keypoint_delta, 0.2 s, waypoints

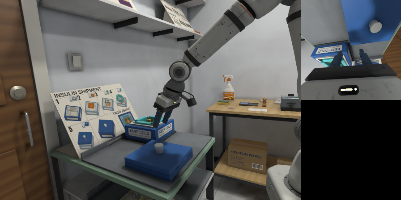R 26 208 683, -34 90 28, -63 0 -78, 54. Camera 333, -1 17 99, 100 7 0

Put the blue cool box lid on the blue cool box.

R502503446500500496503499506
